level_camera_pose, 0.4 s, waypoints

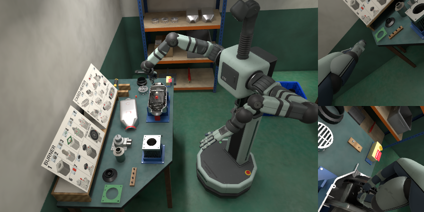R -126 1089 1443, 5 98 -20, 36 17 92, 0, tips 13 29 104, 13 48 105, 5 37 59, -8 34 53. L 217 907 693, 1 100 0, 98 -1 20, 25, tips 46 -87 63, 22 -121 81, 4 -129 85, -15 -122 82. Base. Camera 2060, -5 68 73, 100 7 0
R469772611505598480536517592000t500500500i500500500m500500500r500500500 L554727423501600500598499520025t500500500i500500500m500500500r500500500 B500500500

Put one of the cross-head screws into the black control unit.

R469775610506598480536516592000t500502499 L554727423502600501598498521025i500500499
